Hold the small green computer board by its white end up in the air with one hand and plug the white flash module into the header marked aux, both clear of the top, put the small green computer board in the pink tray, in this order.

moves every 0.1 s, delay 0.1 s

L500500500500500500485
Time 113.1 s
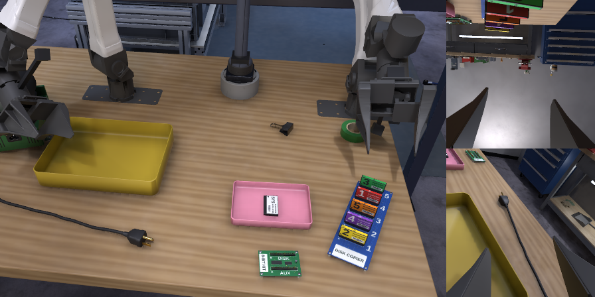C542 R422628403554537424450442436075 L575629387480524405596486476075

R507494495494495504500 L495503501503504498500
R519485486484487511500 L488507503507509494500
R531478477474479519500 L479510503511515489500
R540475471466473525500 L472513503514521485500
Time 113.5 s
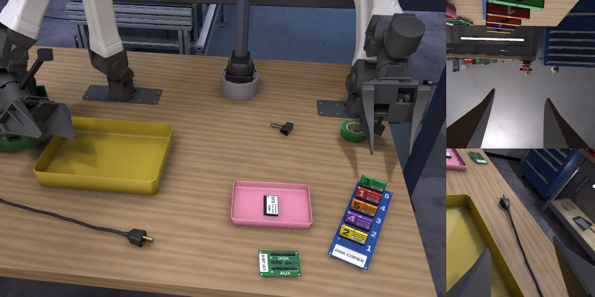C542 R426626400558535427459435436075 L572629387476527407594484471060

R545476467462470528500 L469516503516524483500
R547480466461469530500 L469517503516525482500
R548486466462469530500 L468516504517525481500
R548491469464469529500 L468516505517525481500
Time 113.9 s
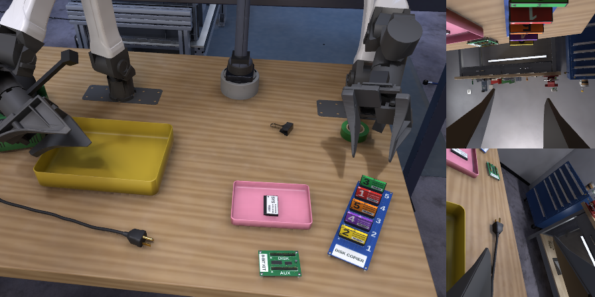C542 R439620391570529435491413452075 L564631386464542417584477452060

R549498470465468529500 L469515505517525481500
R549504471464468530500 L471517506518525481500
R549511471465468530500 L472519507518525481500
R548516471465468530500 L473520508518525481500
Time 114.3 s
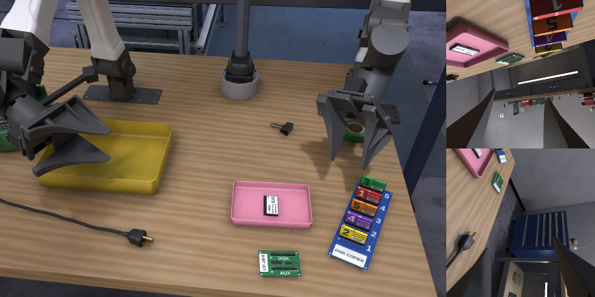C542 R454617381581528449526404488075 L554633385455559433566473430060

R547522471465468530500 L473521508518525481500
R546526472465467531500 L474520508518525481500
R544532474466467530500 L475520508518525481500
R542537474467467530500 L476520508518525480500
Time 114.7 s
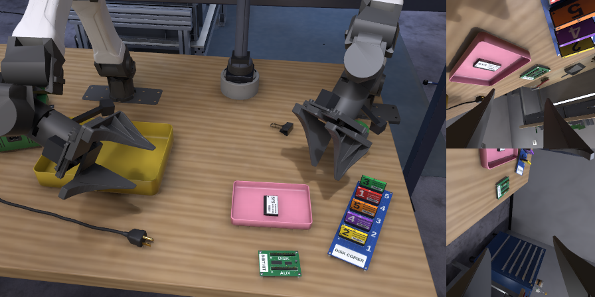C542 R470619370587536465547418533075 L544637384453575454544475414060

R540543475468467530500 L478520508518525480500
R539548476468467530500 L480520509518524480500
R538551477469468530500 L483519509517523481500
R536553477469468530500 L486518510516521482500
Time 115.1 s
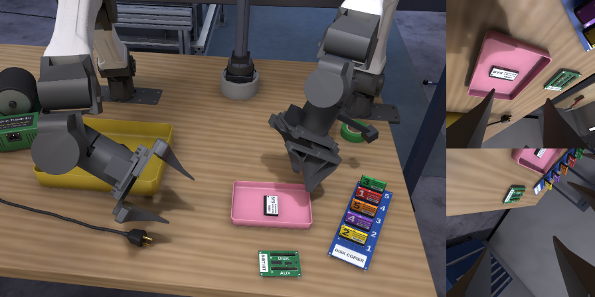C542 R485629360585548478548448571075 L535642383459588476519483403060

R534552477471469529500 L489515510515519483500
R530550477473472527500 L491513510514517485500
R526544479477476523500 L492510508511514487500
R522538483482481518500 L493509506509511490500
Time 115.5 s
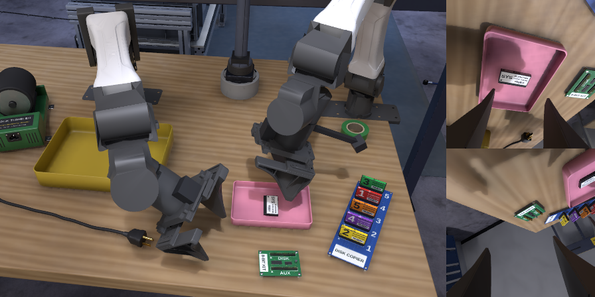C542 R499641352577562485532483593075 L529646383468595494500493400060

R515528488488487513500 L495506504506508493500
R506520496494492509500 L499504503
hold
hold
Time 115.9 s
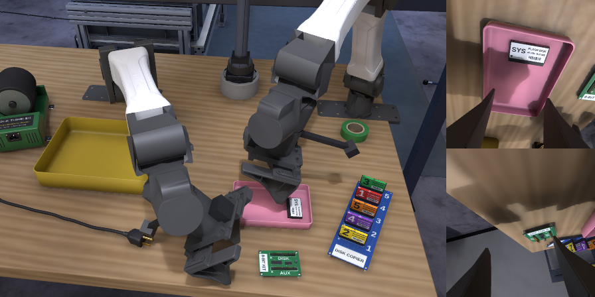C542 R505648347572568485520500598075 L526648384473596501493499400060

R498503502 L505500502
R504497500499499499500 L516497503503501498500
R509493499498498496500 L528494503505500498500
R511491499498498496500 L533498500504499499500
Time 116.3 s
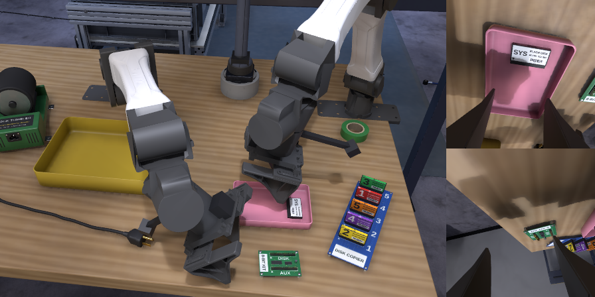C542 R505649348571569486519500598075 L529647384475597502493501400060

R511489499 L530503496502499501500
L519506497
R505498503501499498500 L509504496499500502500
L501501496498501502500
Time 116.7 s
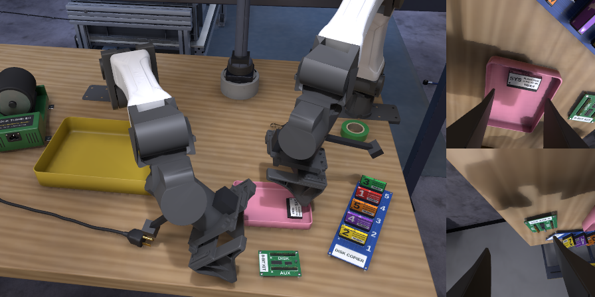C542 R507646346573566484518504598075 L537649383476597505496504400060

hold
R502497501 L496500497499501502497
L495504496499500501500
L493510495498500501500
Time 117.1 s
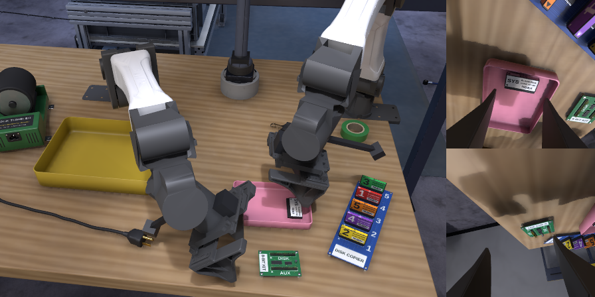C542 R507648348573567486518501598075 L538649383475597504496503400057

L492516494
L492521494
L494521495
L495520496498499500500
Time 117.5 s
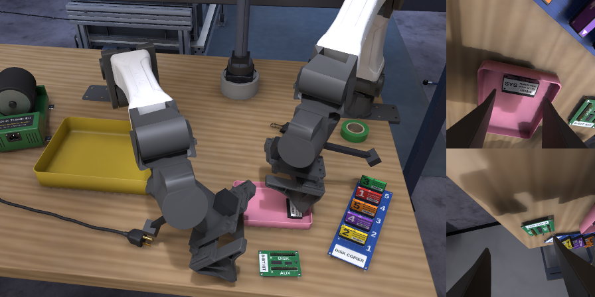C542 R507647348573567486518501598075 L536653382475597504495503400057

L497517497
L498514499499499500500
L500510499
L501507500500499499500
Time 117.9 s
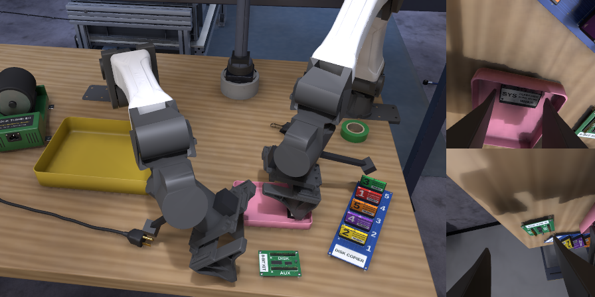C542 R507647347573567486518501598075 L536658383475597504495502400057

hold
hold
hold
hold
L500501500500499500479
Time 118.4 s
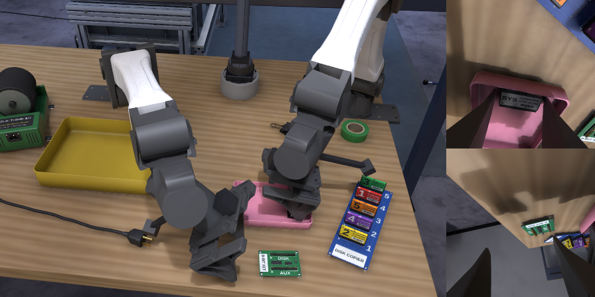C542 R507647347573567486518501598075 L536659383476597504495503400057

hold
hold
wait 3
L502490503501499499500
R504497501 L504477506502499498500
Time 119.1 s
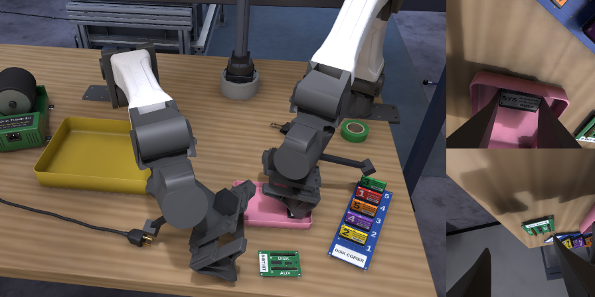C542 R507647347573567486518501598075 L536659383476597504495503400047

R513499509500496499500 L508464511503500498500
R523500517500492500500 L512457516
R530500519499490500500 L516464523503501498500
R529500518499490500500 L516475526502501499500
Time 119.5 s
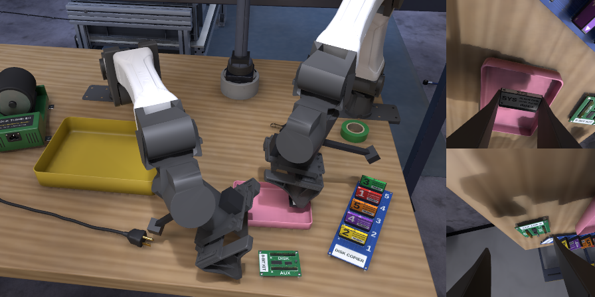C542 R511647350574567488514502599075 L537649384475597503495502400047

R518505516 L513487521
R509505512 L509495514
L504498506
hold
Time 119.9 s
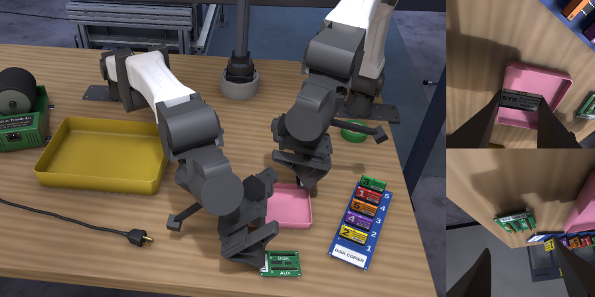C542 R517647353574567492508503600075 L540645389476597505495503400047

R500503502501499500500
R503504497499501499500
R505506493498502499500
R507511491497503499500
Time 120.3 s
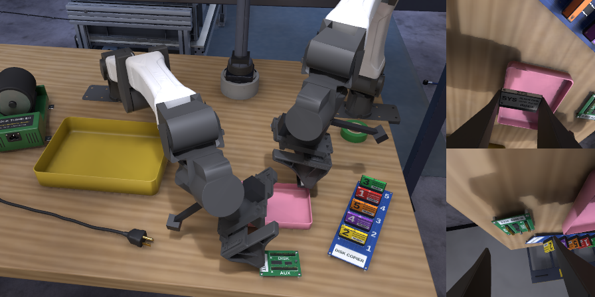C542 R517649354573568494508501600075 L540645389476597505495503400047

R509510489
R508510488
R508509488
R505508491495501498500
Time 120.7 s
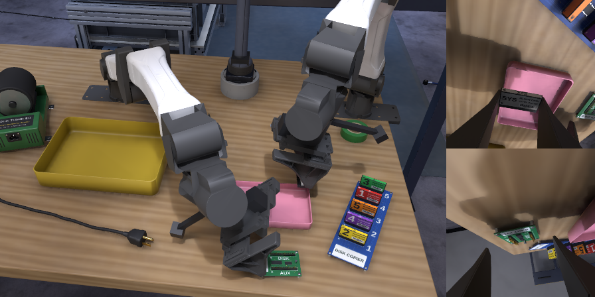C542 R519654354573567493509501600075 L540645389476597505495503400047

R503507495497501499500
R502503498498499499500
R501502501500498499500
R500502502
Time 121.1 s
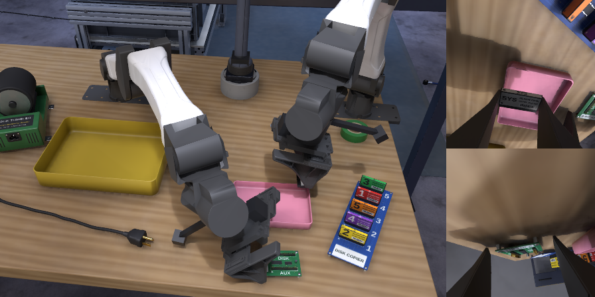C542 R519657353574567492509502600075 L540645389476597505495503400047

R499503503501497500500
R499505504
R499504503
hold
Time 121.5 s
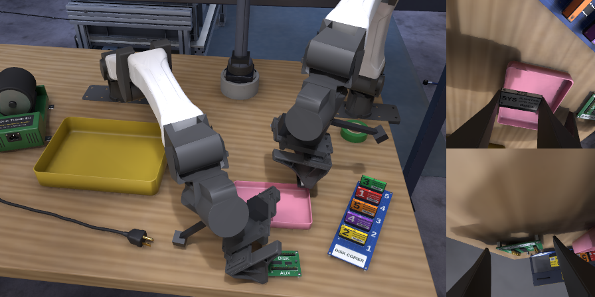C542 R519657352574567492508503600075 L540645389476597505495503400047

hold
R498504506502497500500
R497503507502496500500
R498503504
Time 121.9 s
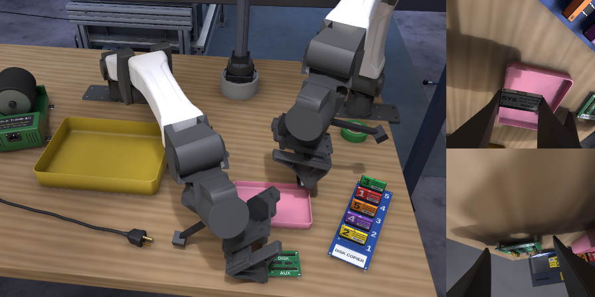C542 R519657353574567493507502600075 L540645389476597505495503400047

R498503501501496499500
R499504501501497500500
hold
hold
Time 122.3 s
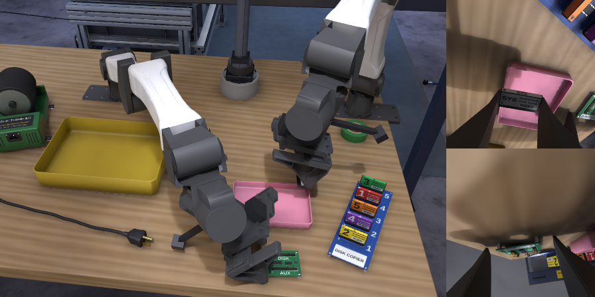C542 R519656352576565494504503600075 L540645389476597505495503400047

R496504504502499501500
R497500503
R498500501
R500498499499499500500
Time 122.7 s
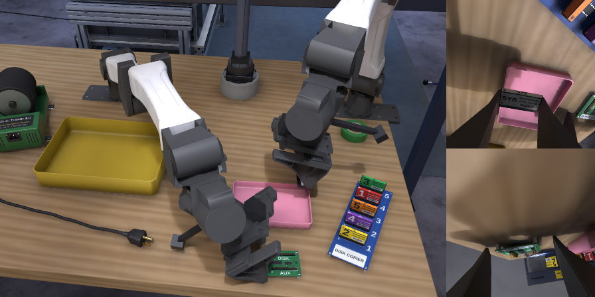C542 R518657353575566496504502600075 L540645389476597505495503400047

hold
hold
hold
hold
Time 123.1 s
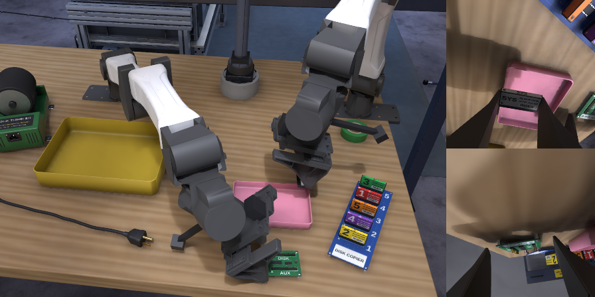C542 R519656352576565495503503600075 L540645389476597505495503400047

R498503502501500500463
hold
R499501500
hold
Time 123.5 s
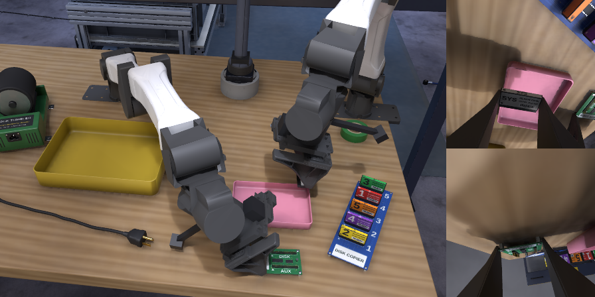C542 R518657353575566497503501600049 L540645389476597505495503400047

hold
hold
R498489501 L502497509506489500500
R495476504498500501500 L503494516512477499500
R489458507492498501500 L503489523518462499500
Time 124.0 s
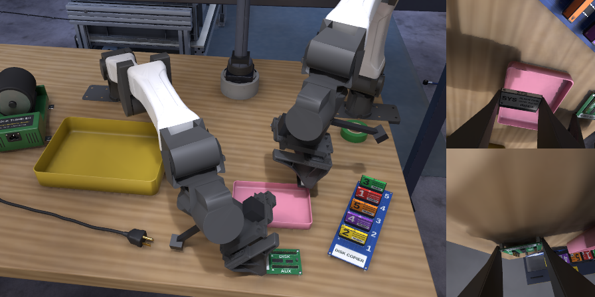C542 R518656353575566497503501600049 L540645390476597505497504400047

R483444508483496502500 L502486527523451499500
R477447515471491505500 L501484529526444498500
R475456518460486507500 L498483528527441498500
R476468522452482508500 L492483526527440497500
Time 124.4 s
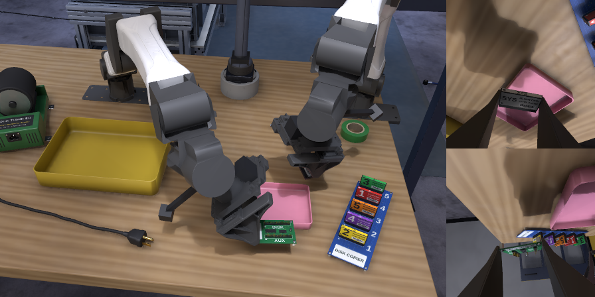C542 R513643361573568494499509600049 L542641394473596511536520409047

R481473521448480508500 L485482524527440498500
R491472521445479508500 L478481520526440498500
R500471521445480507500 L471480516525440499500
R509472524447481507500 L464481512524441499500
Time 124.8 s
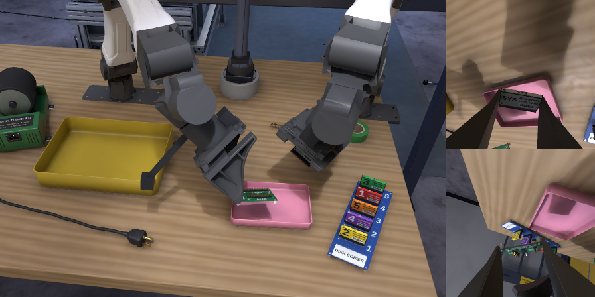C542 R506638375569570481479544587049 L539637400468593516576535446047

R515472524449482506500 L460483509523442500500
R519472522453485505500 L459484506521445500500
R521474519458487504500 L461486504518450500500
R519478516467490502500 L467489504515460500500
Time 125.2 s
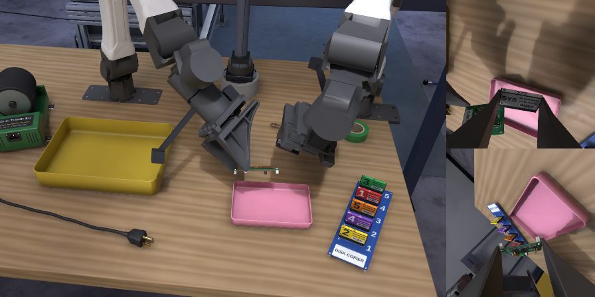C542 R510634387570564468461572558049 L530633403462591516592540496047

R516482513475492501500 L475492504511471500500
R511484506 L484494503508481500500
R507487501
L494497500
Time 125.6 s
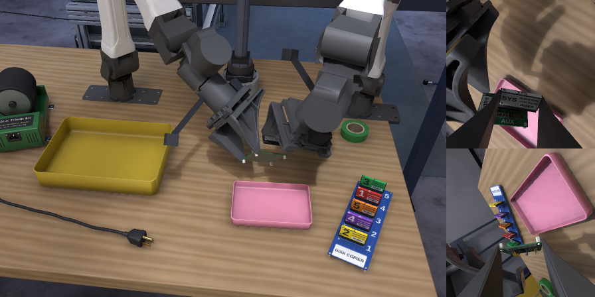C542 R514631393571559462455580538049 L524631405459590515589537525047

hold
R501494497
R503497501499498499500 L498499499501497501500
R506499505501497498500 L499499498501496501500
